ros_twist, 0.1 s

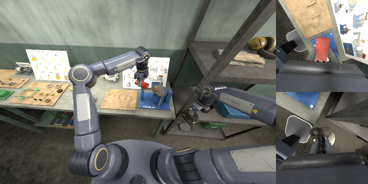R 352 -333 442, 0 0 -100, 54 -84 1, 23. L 525 14 512, 1 0 -100, 88 -47 0, 39. Base. Head 4 51. Camera 50 4 997, 63 4 -78, 7 -100 0

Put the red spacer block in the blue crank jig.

right_twist: {linear: {x: -0.001, y: -0.003, z: -0.001}, angular: {x: 0.00, y: 0.00, z: 0.00}}
right_gripper: {position: 0.000}
left_twist: {linear: {x: -0.008, y: -0.229, z: 0.014}, angular: {x: 0.02, y: -0.04, z: 0.64}}
left_gripper: {position: 0.030}
cmd_vel: {linear: {x: 0.000, y: 0.000}, angular: {z: 0.00}}
head: {pan: 0.00, tilt: 0.00}
